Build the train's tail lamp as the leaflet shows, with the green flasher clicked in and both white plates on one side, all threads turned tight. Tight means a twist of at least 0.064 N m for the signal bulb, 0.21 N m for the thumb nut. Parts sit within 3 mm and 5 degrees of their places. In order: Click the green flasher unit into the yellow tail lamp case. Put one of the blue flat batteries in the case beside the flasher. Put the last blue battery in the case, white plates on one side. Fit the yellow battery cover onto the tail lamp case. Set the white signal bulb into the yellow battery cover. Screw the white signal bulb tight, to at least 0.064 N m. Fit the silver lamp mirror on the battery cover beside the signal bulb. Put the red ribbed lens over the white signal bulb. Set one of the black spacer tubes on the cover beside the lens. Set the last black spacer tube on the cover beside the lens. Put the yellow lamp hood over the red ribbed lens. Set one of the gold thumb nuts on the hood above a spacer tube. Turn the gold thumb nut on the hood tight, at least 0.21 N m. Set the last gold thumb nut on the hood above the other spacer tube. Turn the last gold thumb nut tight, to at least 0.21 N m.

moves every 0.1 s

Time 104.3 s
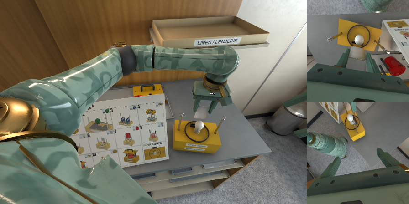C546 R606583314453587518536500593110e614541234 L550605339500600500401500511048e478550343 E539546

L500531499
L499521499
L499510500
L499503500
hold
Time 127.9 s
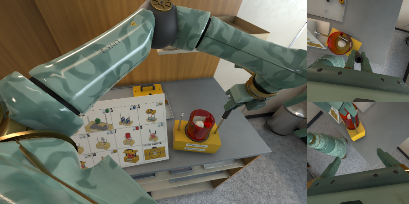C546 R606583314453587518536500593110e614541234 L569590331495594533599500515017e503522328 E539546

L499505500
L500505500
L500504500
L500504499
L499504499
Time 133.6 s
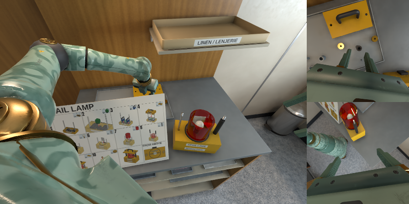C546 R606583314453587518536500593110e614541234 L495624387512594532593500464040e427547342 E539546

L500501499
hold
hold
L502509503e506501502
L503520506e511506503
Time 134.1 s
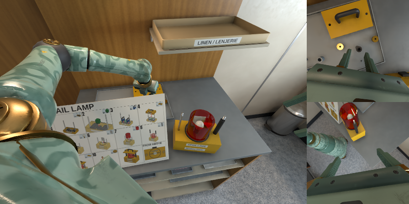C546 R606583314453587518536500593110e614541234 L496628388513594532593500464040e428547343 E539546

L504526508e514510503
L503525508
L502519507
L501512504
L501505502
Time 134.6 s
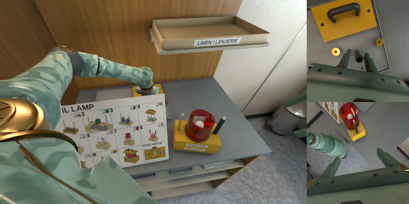C546 R606583314453587518536500593110e614542234 L497638391512594532593500464040e434552344 E539546

L500501500501500500500
hold
hold
L500500499
L500500499500500500472
hold
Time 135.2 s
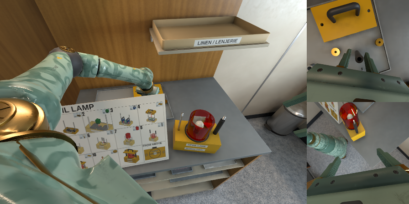C546 R606583314453587518536500593110e614541234 L497639391512594532594500465036e434553344 E539546

hold
L500499500
hold
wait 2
L500488499
L500476499500500499500
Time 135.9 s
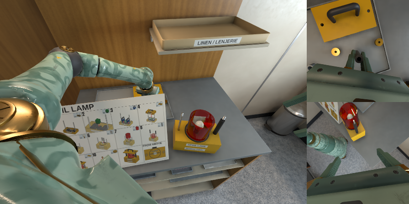C546 R606583314453587518536500593110e614541234 L498637391512594532593500465017e434552344 E539546

L499465496499503497500
L499458492497506494500
L502452485494509492500
L506451478491512491500
L511451471492513493500
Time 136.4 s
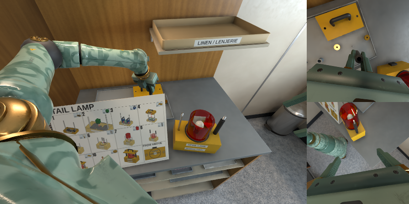C546 R606583314453587518536500593110e614541234 L499614385526594523588487453017e422544341 E539546

L516455467495511495500
L521459465498508497500
L526464463501505498500e506486503
L530467463503503500500
L531469464504502502500
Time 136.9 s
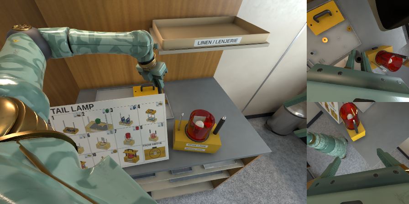C546 R606583314453587518536500593110e614541234 L510593367534592518580482443017e421537341 E539546

L532471463505502504500
L531473462505501505500
L528476459504500506500
L524480457503500506500
L519488461503500506500
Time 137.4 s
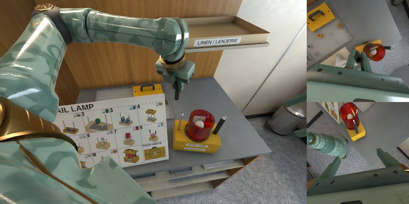C546 R606583314453587518536500593110e614541234 L525580346525593525580494440017e440527346 E539546

L514497468502500505500
L509509478501500503500
L504518488
L501516495
L500510498
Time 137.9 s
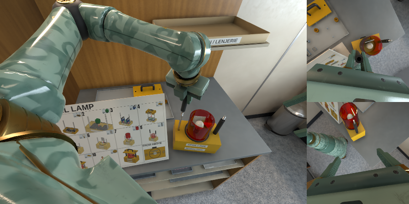C546 R606583314453587518536500593110e614541234 L530584335520594527580500441017e452525346 E539546

L500504499
hold
hold
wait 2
L499500500
L499502499
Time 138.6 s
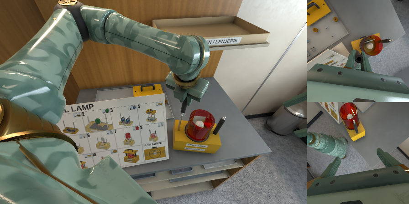C546 R606583314453587518536500593110e614541234 L530586335520594527580500441017e452526347 E539546

L499504499
L500505499
L500505500
L500505500
L499505499
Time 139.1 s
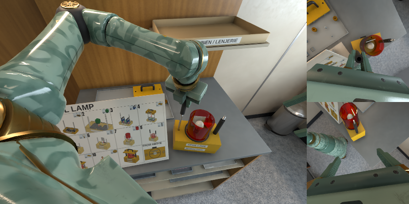C546 R606583314453587518536500593110e614541234 L530588335520594527580500441017e452527347 E539546

L499505499
L500504499
L500504500
L500505500
L500505499
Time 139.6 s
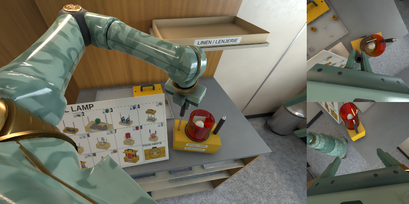C546 R606583314453587518536500593110e614541234 L530591335520594527580500441017e452529347 E539546

L499505499
L499505499
L500499500
hold
L500499500
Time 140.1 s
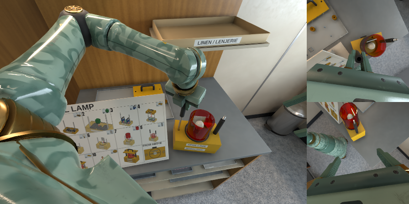C546 R606583314453587518536500593110e614541234 L530592335520594527580500441017e452529347 E539546

hold
hold
hold
hold
L499500499
L499501499501500499500
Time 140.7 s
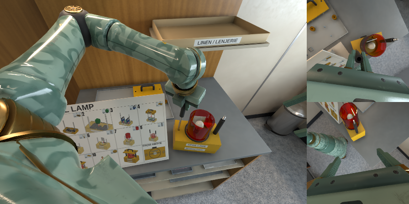C546 R606583314453587518536500593110e614541234 L530592335521594527580500441017e452529347 E539546

L498501499
L498501499
hold
hold
L500500498
hold
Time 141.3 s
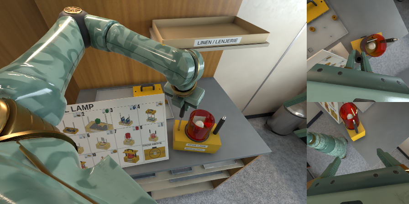C546 R606583314453587518536500593110e614541234 L529593335521593528580500441017e452530347 E539546

L500500500
L499500501
L500500500
hold
hold
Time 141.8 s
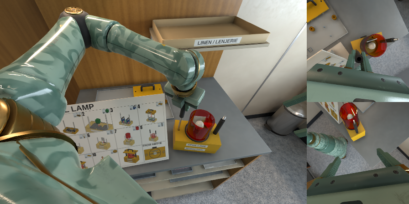C546 R606583314453587518536500593110e614541234 L530593335521594528580499440017e452530347 E539546

L500501500
L500509499500498500500
L500520499500495500500
L499531500500491500500
L499538500500489500500
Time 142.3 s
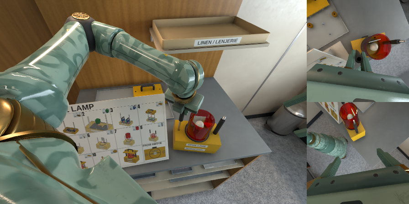C546 R606583314453587518536500593110e614541234 L530601335519594529585500447017e455534348 E539546

L499539499500490500500
L499533499500492499500
L499524499500494499500
L499515499499496500500
L499507498500498500500
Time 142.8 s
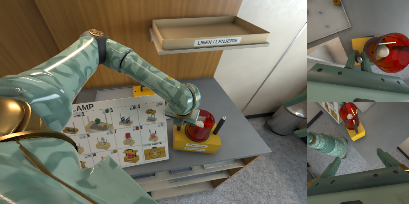C546 R606583314453587518536500593110e614541234 L530617335515594531591499459017e459543347 E539546

L500502499500499500510
hold
hold
hold
hold
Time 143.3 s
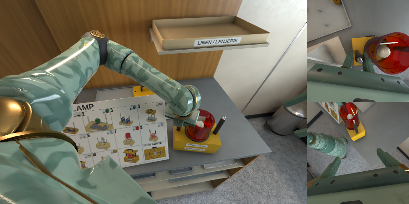C546 R606583314453587518536500593110e614541234 L530617335514594531592499460027e460543347 E539546

hold
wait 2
L497487495
L496474491
L495465490
L496464492500501501500
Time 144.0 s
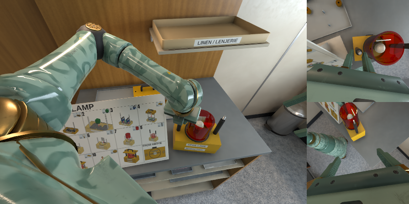C546 R606583314453587518536500593110e614541234 L528608332515594531592499460027e458537348 E539546

L499467502501505502500
L502471516501509503518
L502476530502513505500
L500481540502516506500
L492487544503518506500
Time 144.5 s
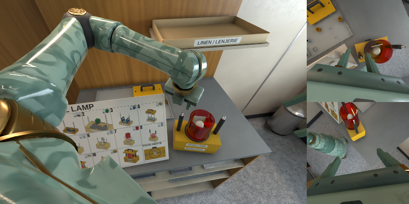C546 R606583314453587518536500593110e614541234 L528594343514594531582506443045e453530347 E539546

L483492546503518505500
L473497545504517504500
L466502543505516504500
L463507541507516504500
L464511539508515505500
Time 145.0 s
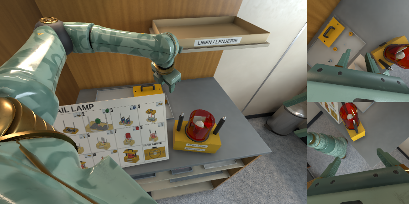C546 R606583314453587518536500593110e614541234 L514594367516593534560518422045e433536345 E539546

L468515537510514507500
L473519535512512508500
L477523533514511509500
L480525533515510509500
L483526534515508510500e501510500
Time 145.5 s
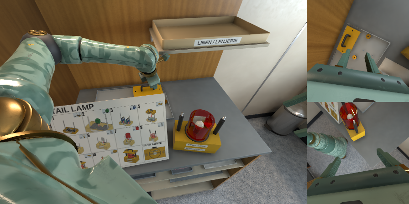C546 R606583314453587518536500593110e614541234 L500604386512585550538543418045e425542342 E539546

L485527535515507511500e509508503
L487529538514506512500e516512505
L489530541511505513500
L492528541505502514500
L496524537500499514500
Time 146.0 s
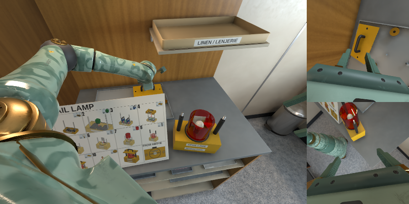C546 R606583314454587518536500593110e614541234 L493620407499575566517565426045e434548344 E539546

L499520528498498510500
L501515519498498505500
L501510510499499502500
L501504503
L501501500
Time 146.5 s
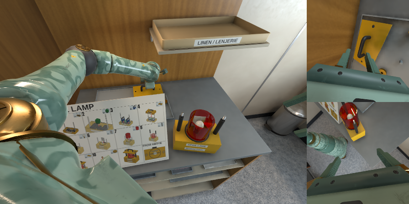C546 R606583314453587518536500593110e614541234 L493628417489577563512564424045e445552346 E539546

hold
hold
hold
L500507503499500499500
L500515506497500499500
L500517507492500498500
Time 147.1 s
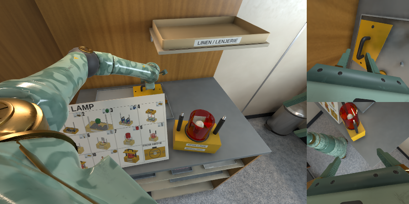C546 R606583314453587518536500593110e614541234 L493631419490578562513563423045e447554346 E539546

L500514507487500497500
L499512506485500497500
L499511505486500498500
L499510504491500498500
L499508503
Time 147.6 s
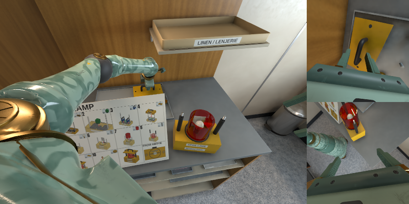C546 R606583314453587518536500593110e614541234 L492638422494590542515543411045e457559345 E539546

L499504502
hold
hold
L500499500
hold
L500499500500500500460
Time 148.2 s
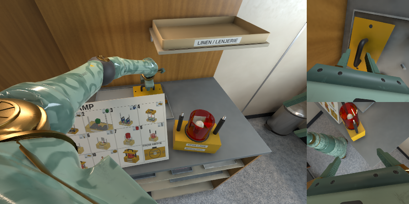C546 R606583314453587518536500593110e614541234 L492639422494590542515543411045e458560344 E539546

L500499500500500500460
L500499499500500500460
hold
hold
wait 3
L499488498501501499500
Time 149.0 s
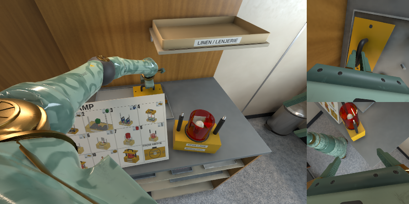C546 R606583314453587518536500593110e614541234 L492639422494590542515543411013e458560344 E539546

L498476495503502497500
L498466487506504494500e453471504
L498461476508506492500
L501459467508507491500
L504459463508507492500
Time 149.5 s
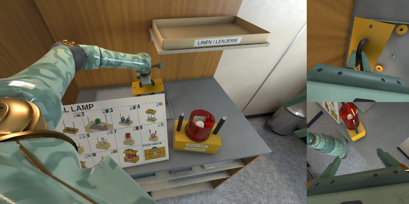C546 R606583314453587518536500593110e614541234 L492623413507585552513551415013e435548345 E539546

L507459462508506494500
L509459462507505496500
L510459462506504497500
L512459462505504498500
L514459463504504499500
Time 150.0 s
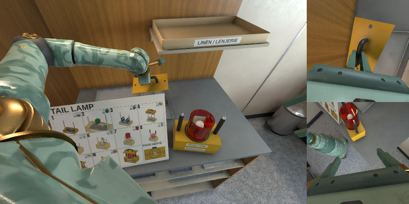C546 R606583314453587518536500593110e614541234 L496604395517578560510559420013e419542339 E539546

L516459464504503501500
L520460466503503503500
L525460469501503505500e522483510
L529461472499503507500e533479513
L533462474498503508500e541474513
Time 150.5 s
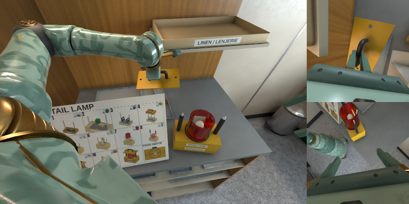C546 R606583314453587518536500593110e614541234 L506583377517577562502563422014e426534342 E539546

L536465474497503509500
L537468472496502510500
L538476468495501509500
L540483465494501507500
L539493462494500505500
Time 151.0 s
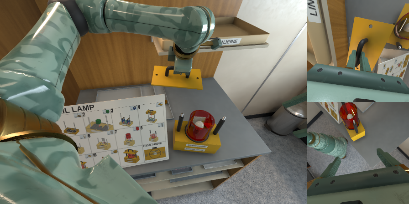C546 R606584315453587518536500593110e613542234 L527569360504584554489554416013e454521345 E539546

L537502460495500503500
L535511459495500500500
L532519459494500498500
L528527464495500498500
L523532470496500498500
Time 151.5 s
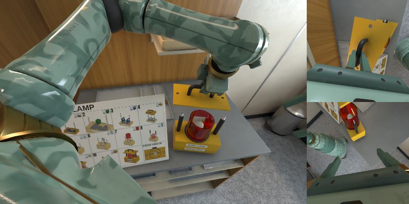C546 R606584315453587518536500593110e613542234 L545577339503589545489545411013e477519342 E539546

L515532480497500498500
L507528489498500498500
L501519496
L499510499
L499503499
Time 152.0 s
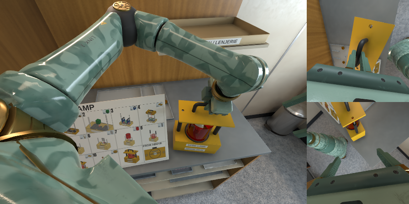C546 R606584315453587518536500593110e614542234 L549590334505591542490542410013e483526341 E539546

hold
hold
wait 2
L500499500
L501501499501500500500
L501502498502499499500
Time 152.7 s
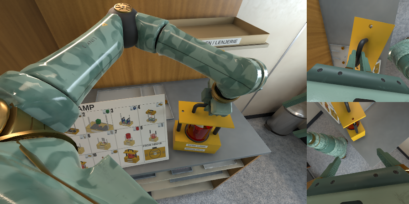C546 R606584315453587518536500593110e613542234 L550591333505590543490543410013e483527341 E539546

L500503499
L499503499
L499504499
L499504499
L500504499
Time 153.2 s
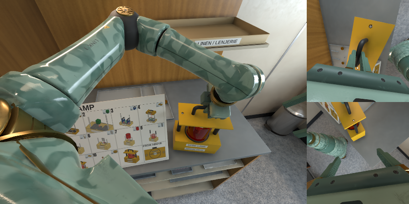C546 R606584315453587518536500593110e613542234 L550594333505590544491544411013e483528341 E539546

L500503499
L499503499
L499503499
L500503499
L500504499
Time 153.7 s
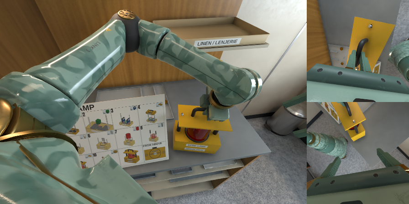C546 R606584315453587518536500593110e614542234 L550596333505590543491544411013e484530341 E539546

L499504499
L499504500
L499498499
hold
L500498500
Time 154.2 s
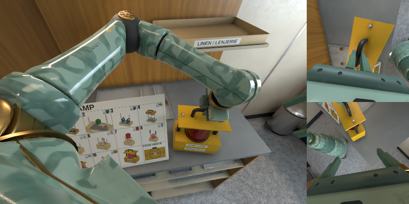C546 R606584315453587518536500593110e613542234 L550597333505590543491544410014e484531341 E539546

hold
hold
hold
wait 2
L499500499500501500500
hold
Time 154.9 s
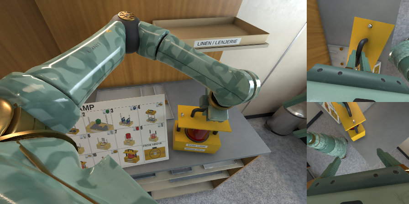C546 R606584315453587518536500593110e613542234 L550597333505590543490544410013e484531341 E539546

L500500500
hold
L500500500
hold
L499500499
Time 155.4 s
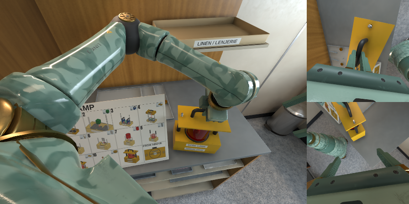C546 R606584315453587518536500593110e613542234 L550598334505590543490543410013e484532341 E539546

hold
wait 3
L500500499500499500500
L500501499
hold
L500499499
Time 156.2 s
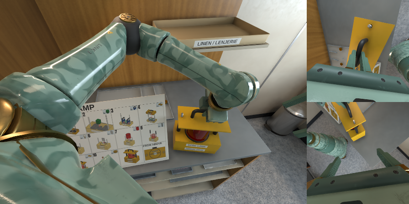C546 R606584315453587518536500593110e614542234 L550598333505590543491544410013e484532341 E539546

hold
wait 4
L499500500500500500522
hold
hold
hold
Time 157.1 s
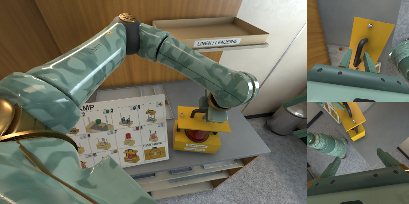C546 R606584315453587518536500593110e613542234 L550599334505590543491544410035e484532341 E539546

L500497499
L499487494
L498478490
L495474491499499498500
L491476497498498496500
